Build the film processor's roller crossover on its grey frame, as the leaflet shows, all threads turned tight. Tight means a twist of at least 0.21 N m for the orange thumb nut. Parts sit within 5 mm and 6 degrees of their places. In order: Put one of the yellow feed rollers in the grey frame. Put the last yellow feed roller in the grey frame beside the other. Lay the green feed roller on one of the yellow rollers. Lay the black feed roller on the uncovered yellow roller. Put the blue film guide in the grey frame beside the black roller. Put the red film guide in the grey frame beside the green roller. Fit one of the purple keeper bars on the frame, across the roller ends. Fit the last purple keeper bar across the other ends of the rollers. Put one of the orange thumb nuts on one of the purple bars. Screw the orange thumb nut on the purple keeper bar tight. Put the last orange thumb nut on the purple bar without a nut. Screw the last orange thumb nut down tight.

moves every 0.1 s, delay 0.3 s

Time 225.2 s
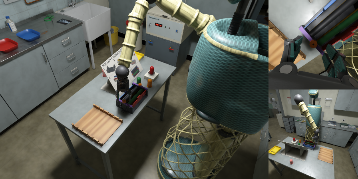C545 R483741480500600501600500500074e523588536

R500485499
R500493500
hold
hold
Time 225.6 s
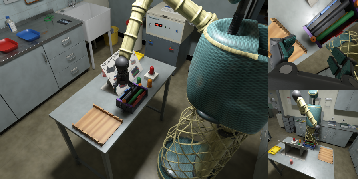C545 R483728480500600500600500500101e530578541

hold
hold
hold
hold
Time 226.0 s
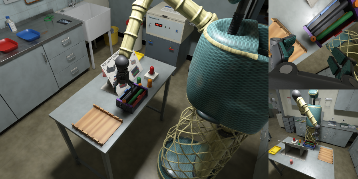C545 R483726480500600500600500500101e530577541

hold
hold
hold
hold
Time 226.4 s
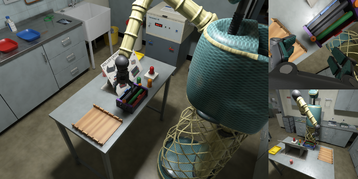C545 R483726480500600500600500500101e530578541

hold
hold
hold
hold
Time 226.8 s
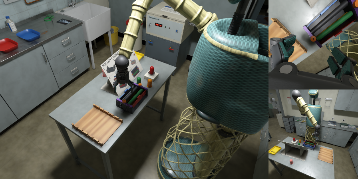C545 R483726480500600500600500500101e530578541

done
